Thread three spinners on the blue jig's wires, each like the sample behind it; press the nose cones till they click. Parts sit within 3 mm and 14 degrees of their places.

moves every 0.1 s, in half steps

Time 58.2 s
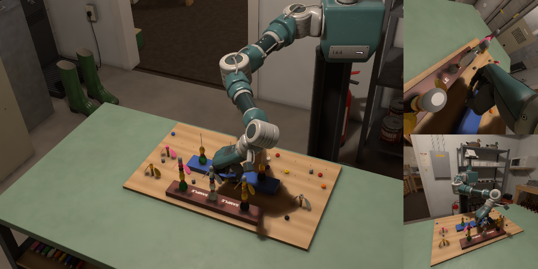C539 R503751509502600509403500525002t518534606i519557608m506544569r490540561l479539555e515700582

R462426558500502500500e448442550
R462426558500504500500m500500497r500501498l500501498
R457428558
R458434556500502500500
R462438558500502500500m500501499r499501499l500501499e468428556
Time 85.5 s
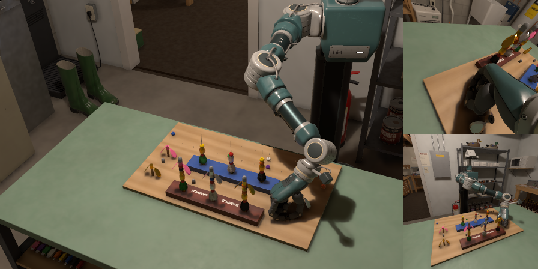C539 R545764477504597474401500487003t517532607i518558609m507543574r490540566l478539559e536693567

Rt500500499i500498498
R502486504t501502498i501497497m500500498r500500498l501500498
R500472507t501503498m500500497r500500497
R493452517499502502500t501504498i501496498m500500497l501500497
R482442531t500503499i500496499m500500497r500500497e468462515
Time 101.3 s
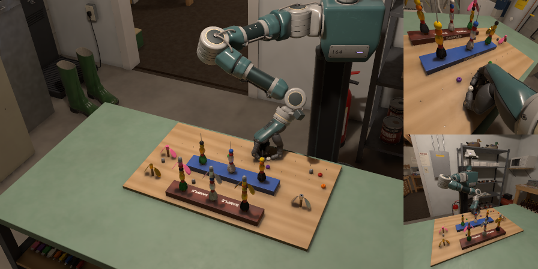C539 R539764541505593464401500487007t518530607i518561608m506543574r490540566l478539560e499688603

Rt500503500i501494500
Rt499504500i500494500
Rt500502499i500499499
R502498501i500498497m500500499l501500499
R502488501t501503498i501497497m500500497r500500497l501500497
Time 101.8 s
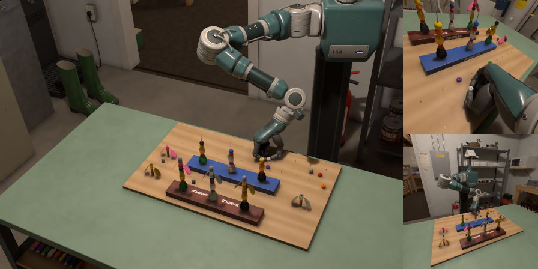C539 R539764540505593464401500487003t518532606i519557608m506543574r490540566l479539560e499688603

R498472499t500501499i500497499
R484456492i500498499m500500497r500500497
R468446486i500498499m500500497r500501498l500500498
R451430480
R443418477r499501498l500501498
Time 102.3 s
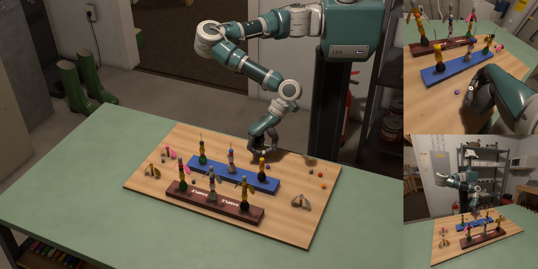C539 R533753538505593464401500487003t518532606i518557608m506543569r491541562l479540556e496684609

R437414473e485472548
R435414472
R437416473
R439420477500502500500
R447436472
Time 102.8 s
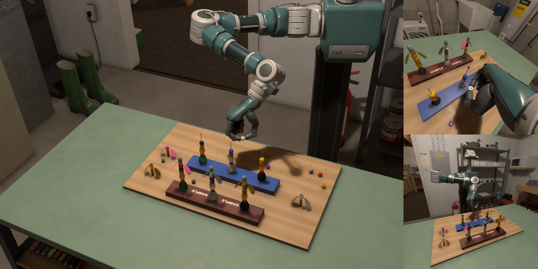C539 R518734531505593464401500487003t518532606i518557608m506543569r490541560l479541555e493679620

R457456467
R470478466499498502500
R483494472
R493500486
R499500497
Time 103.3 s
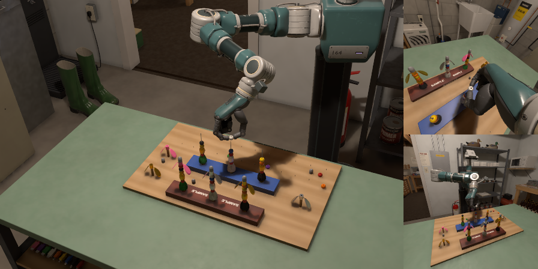C539 R509726523505593464401500487003t518532606i518557608m506543569r490541560l479541555e494678618

hold
hold
R502502501502500494500
R502506501504500491500
R501508503503500492500
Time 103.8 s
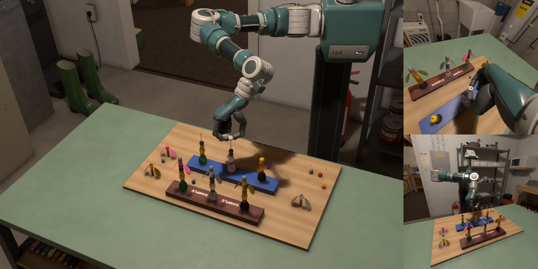C539 R509727523508593465401503487003t518532606i518557608m506543569r490541560l479541555e494678618

R501510503
R501512503
R502516501
R503522502
R503526502
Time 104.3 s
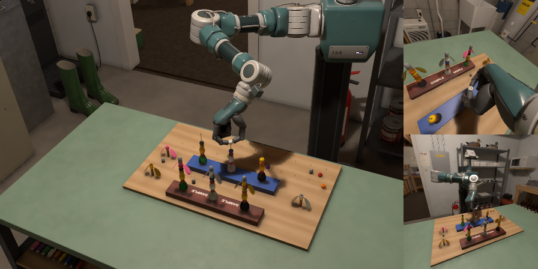C539 R508731523509593466401505487003t518532606i518557608m506543569r490541560l479541555e493679618

R503524502
R502518501e499496502
Re500496500
hold
hold
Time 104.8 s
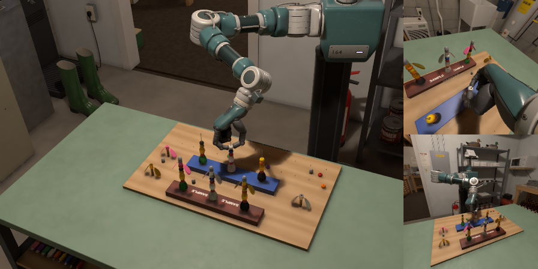C539 R509735523509593466401505487003t518532606i518557608m506543569r490541560l479541555e493679618

hold
R501500503i500499500
R503502502i500499500
R503504502t500499500i500501500
Rt500498500i500502499
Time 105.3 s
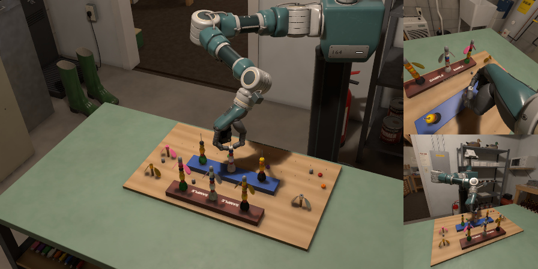C539 R509736523509593466401505487004t518532606i518558608m506543569r490541560l479541555e493680618

R502498504t500497500i500503499
R502496508t500496501i500503500
R505494522t499492501i498510500m500500502r500500502l500500502
R513494535t499495500m500500504r500499503
R530500539t499498499i499506500m500500504r500499504
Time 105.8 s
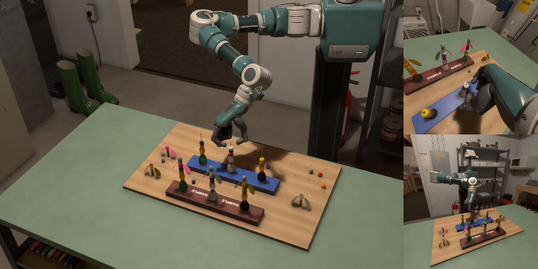C539 R510735528509593465401505487017t517524607i517568607m506543572r490540563l478540556e492680621

R549510535497500501500m500500503l500500502
R572520518496494502500t500501500r500500502
R590526502496490502500m500500501r500500502
R596528484497484501500l500499501
R597528473496482499500e527490434
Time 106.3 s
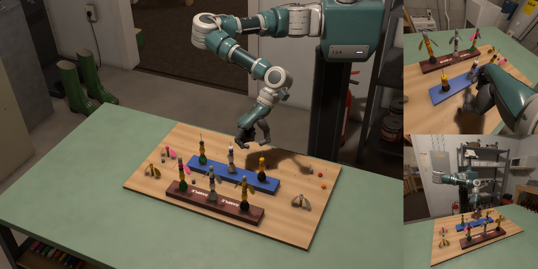C539 R529741529511592464402503479016t517525606i517569608m506543574r490540566l478540559e494681614

R594528466494478501500l501499501e531494432
R594528463494476501500
R590532461496476499500
R589534460494476498500
R589536460493476500500
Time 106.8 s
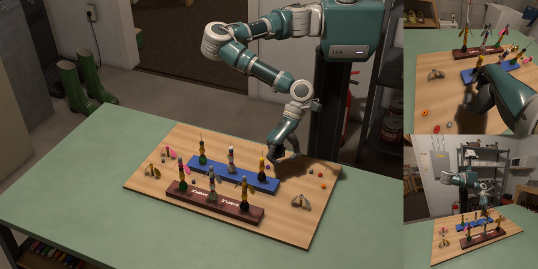C539 R553749519519591462409502460016t517525606i517569608m506543574r490540566l479539559e503681597

R589536460493476500500
R586532461496476499500e545514443
R583530461496476499500e543510449
R572526466497480501500
R559524472497484501500
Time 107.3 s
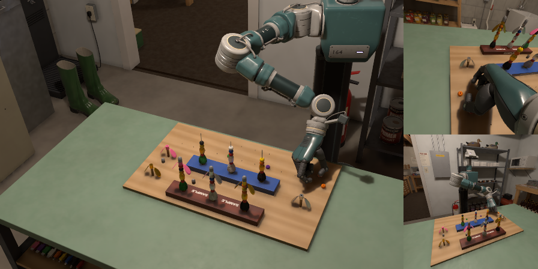C539 R573758509525590464418500443016t517525606i517569608m506543574r490540566l479539559e514685582

R539518480498488499500
R525518490
R512510496498496499500
hold
hold
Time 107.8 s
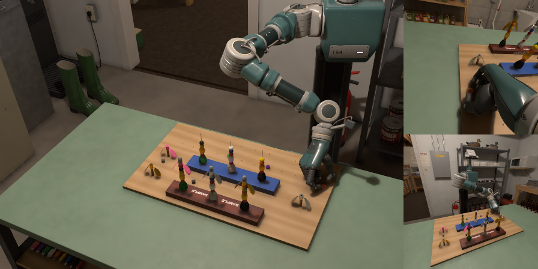C539 R577761506528589464421500439016t517525606i517569608m506543574r490540566l479539559e518688579

hold
R502508504t500503500i500497500
R502518504t501505500i501495500
R502520501
R502512501i501495500
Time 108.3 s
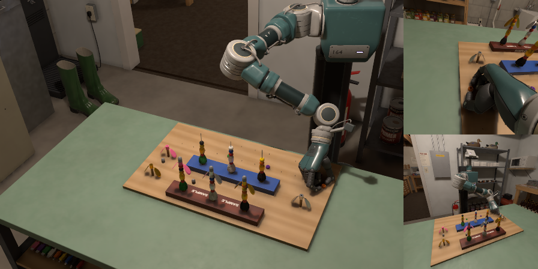C539 R577764507528589464421500439009t518529606i518564608m506543574r490540566l479539559e518689579

R502504501i500495500
Rt500501500i500495500
Rt499502500i500495500
Rt500504500i501495500
Rt500504500i501495500
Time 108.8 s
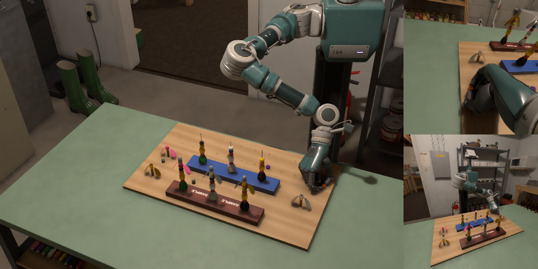C539 R577764507528589464421500439003t518532607i518558608m506543574r490540566l479539559e518690579

R502498501t500500499i500499499
R501490503t500503498i500497498m500500498r500501498l500500499
R498476503500502500500m500500497r500500497l500500497
R485460505500504500500t500503499m500500497
R468450505499506502500m500500497r500500497
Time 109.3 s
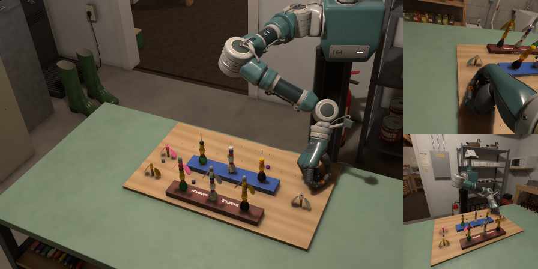C539 R575759507527589464420500440002t518533606i518557608m506543571r490540563l479539557e517687580

R450438508500508500500m500500497l500501498
R437428511500508500500r500501498
R429424513500510500500
R425426515500510500500e456464560
R425426513500510500500
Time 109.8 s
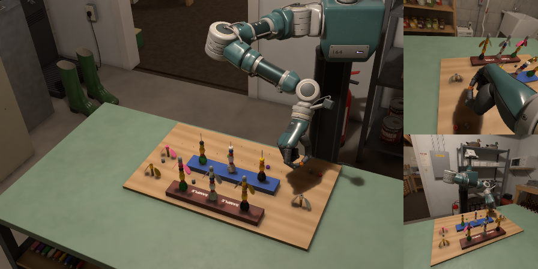C539 R557741510525589461415500447002t518533606i518557608m506543568r490541561l478540555e507679592

R426424511500510500500
R422428509502510501500
R422436506500508500500
R425456505499506502500
R435476505499504502500
